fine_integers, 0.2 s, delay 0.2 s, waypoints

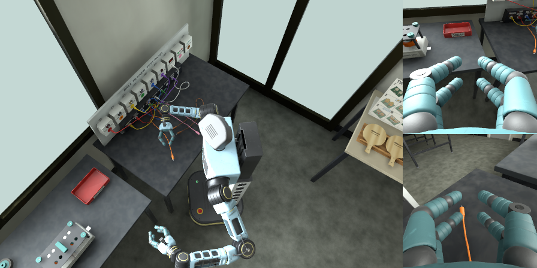R 328 -202 107, -1 93 -36, 100 0 -3, 22, tips 19 -19 131, 19 19 131, -19 19 131, -19 -19 131. L 403 357 254, 58 -70 -42, -77 -64 0, 21, tips 19 19 131, 19 -19 131, -19 -19 131, -19 19 131. Base. Camera 232 569 1731, -7 -45 -89, -99 10 3
32825,-20203,10654,-14861,-14455,-9858,2160,1856,-1867,13065,1857,1913,13077,-1857,1888,13102,-1857,-1934,13082,40285,35722,25417,21031,-9839,13447,2137,1857,1870,13128,1857,-1887,13114,-1857,-1906,13102,-1857,1883,13102,0,0,0

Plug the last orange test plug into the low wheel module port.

31036,-18986,7288,-13043,-15224,-9456,2175,1856,-1864,13068,1857,1859,13083,-1857,1947,13086,-1857,-1984,13090,40294,35817,25452,20961,-9984,13422,2181,1857,1890,13134,1857,-1922,13123,-1857,-1940,13111,-1857,1917,13112,-1,1,4
